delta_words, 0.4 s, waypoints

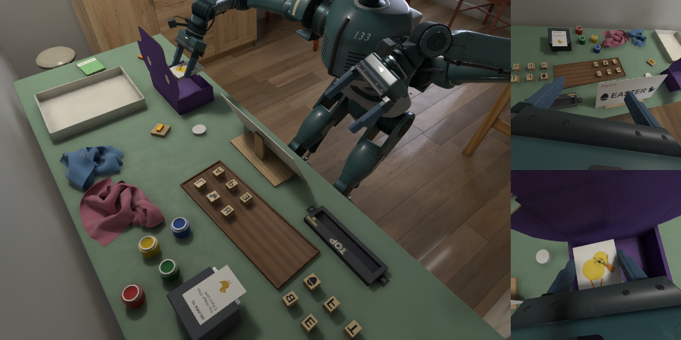R -267 659 1038, -44 82 -35, -63 0 78, 73. L 185 471 578, -73 65 -21, -28 0 96, 110. Base. Camera 788, -1 76 65, 100 1 0

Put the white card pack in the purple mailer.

R left 26 down 24 away 27 tipaway 0 close 11 L right 0
